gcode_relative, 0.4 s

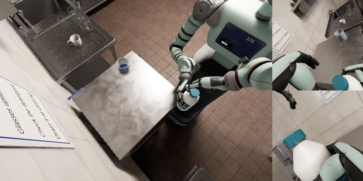R 415 33 1217, 28 95 -13, 96 -28 1, 65, tips 12 -11 102, 19 68 105, 4 66 107. L 418 27 1363, 3 -7 -100, -67 74 -8, 68, tips 13 1 104, 18 -79 106, 3 -80 105. Camera 738 34 1891, -23 -31 -92, -73 68 -4

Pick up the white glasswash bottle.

T1 G91 G1 X-6.3 Y7.5 Z-0.1 A0.1 B0.0 C0.7 S49.9
T2 G91 G1 X-9.8 Y3.4 Z-13.8 A3.1 B0.8 C-1.0 S67.7
